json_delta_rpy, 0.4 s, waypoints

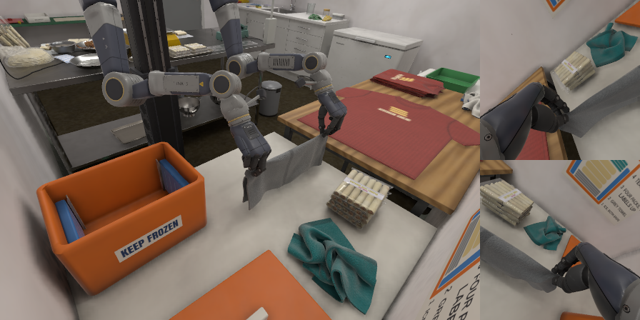R 608 -46 166, 2 0 -100, 100 -2 2, 2, tips 14 33 126, 25 48 125, 6 51 127, -10 43 56, -22 42 50. L 613 290 165, 2 0 -100, -100 1 -2, 0, tips 17 -36 125, 27 -49 125, 6 -48 125, -10 -43 56, -22 -42 51. Base. Camera 948 -420 597, -58 53 -62, 65 76 5

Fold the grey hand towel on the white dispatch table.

{"right": {"position": {"x": -60.2, "y": 0.3, "z": -28.5}, "rotation": {"roll": 0.1, "pitch": -0.1, "yaw": 0.0}, "grip": 0.00, "thumb": {"thumb_x": 5.3, "thumb_y": 37.7, "thumb_z": -16.1}, "index": {"index_x": -5.4, "index_y": -12.0, "index_z": -6.3}, "middle": {"middle_x": -1.0, "middle_y": -17.4, "middle_z": -10.1}, "ring": {"ring_x": -0.5, "ring_y": -0.4, "ring_z": -0.4}, "little": {"little_x": 0.4, "little_y": 0.0, "little_z": -0.1}}, "left": {"position": {"x": -61.1, "y": 1.4, "z": -28.8}, "rotation": {"roll": 0.0, "pitch": -0.1, "yaw": 0.0}, "thumb": {"thumb_x": 1.2, "thumb_y": -31.9, "thumb_z": -14.3}, "index": {"index_x": -7.2, "index_y": 12.7, "index_z": -6.0}, "middle": {"middle_x": -1.5, "middle_y": 14.6, "middle_z": -8.8}, "ring": {"ring_x": -0.1, "ring_y": -0.3, "ring_z": -0.1}, "little": {"little_x": 0.7, "little_y": 0.7, "little_z": 0.5}}, "base": {"forward": -0.2, "left": -0.1, "turn_left": 0.0}}
